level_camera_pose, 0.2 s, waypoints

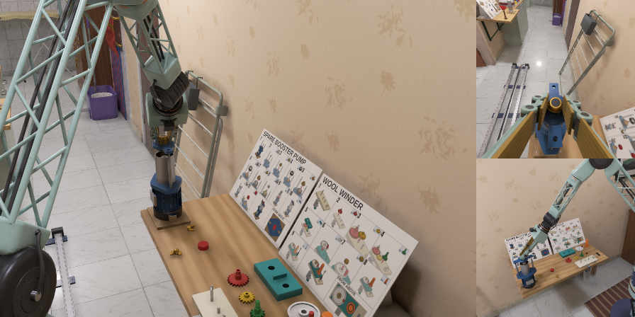R -254 589 1542, -19 69 69, 96 0 27, 33. Base. Camera 913, 0 40 92, 100 0 0
R436647636481569569596500527033 B500500500

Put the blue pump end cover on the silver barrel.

R437648635481569569596500527024
